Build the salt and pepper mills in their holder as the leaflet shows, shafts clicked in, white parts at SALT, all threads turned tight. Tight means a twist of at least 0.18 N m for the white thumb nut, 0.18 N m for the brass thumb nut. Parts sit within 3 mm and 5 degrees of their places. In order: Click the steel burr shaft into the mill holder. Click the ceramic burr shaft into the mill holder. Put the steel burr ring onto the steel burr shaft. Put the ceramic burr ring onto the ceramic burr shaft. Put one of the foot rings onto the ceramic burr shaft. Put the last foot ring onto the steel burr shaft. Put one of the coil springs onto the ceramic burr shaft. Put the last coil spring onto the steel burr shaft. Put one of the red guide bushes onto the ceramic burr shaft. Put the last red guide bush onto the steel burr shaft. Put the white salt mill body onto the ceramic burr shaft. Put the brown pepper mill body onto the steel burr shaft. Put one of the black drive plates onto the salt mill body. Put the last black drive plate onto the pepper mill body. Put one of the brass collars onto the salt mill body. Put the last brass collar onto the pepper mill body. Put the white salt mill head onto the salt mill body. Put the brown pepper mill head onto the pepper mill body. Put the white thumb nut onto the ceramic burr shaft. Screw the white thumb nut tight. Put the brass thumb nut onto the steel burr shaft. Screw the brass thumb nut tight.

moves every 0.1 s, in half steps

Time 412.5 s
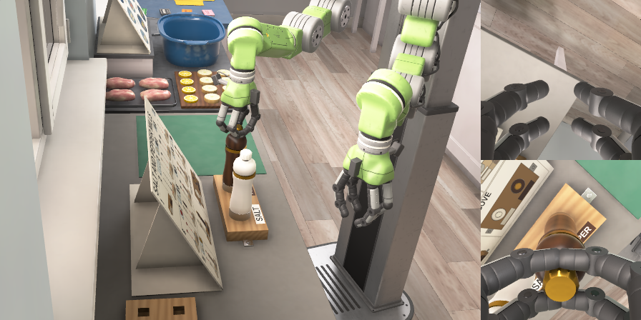C531 R512673570500600500571500570000t519495630i518504630m482505630r482495630e553626634 L572664481501600500560500420021t518518647i518482647m482482646r482518647e600628548

R499498502500616500500
R501498503500618500500
R501498503500618500500m500487492
R501498503500618500500t500507495
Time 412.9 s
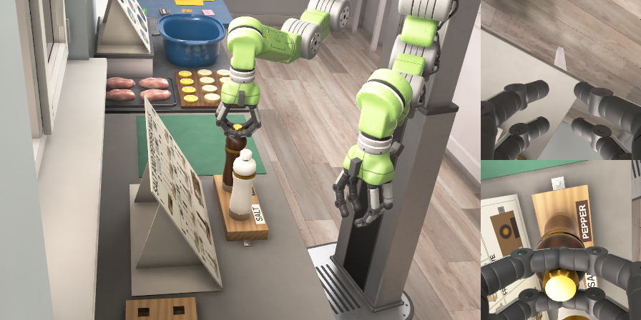C531 R512673570500600500600500493000t519495630i518504630m482505630r482496630e552630634 L572664481500600500560500420021t518518647i518482647m482482646r482518647e600628548

R501498503500618500500r500512492
R501498503500618500500
R501498503500618500500e498504495
R501498503500616500500e499494497
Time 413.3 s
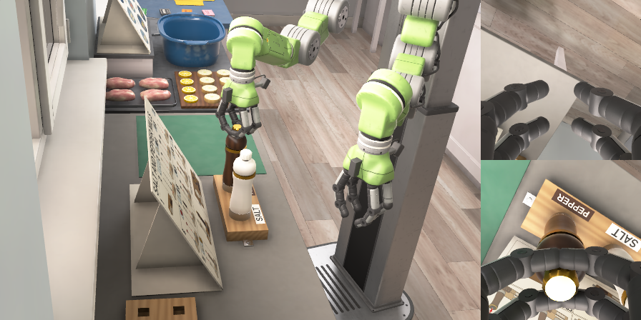C531 R512673570500600500559500419000t519495630i518504630m482505631r482496630e552633633 L572664481501600500560500420021t518518647i518482647m482482646r482518647e600628548

R501498503500616500500
R501498503500618500500e495502496
R501498503500618500500e496498499
R501498503498618499500e498498499
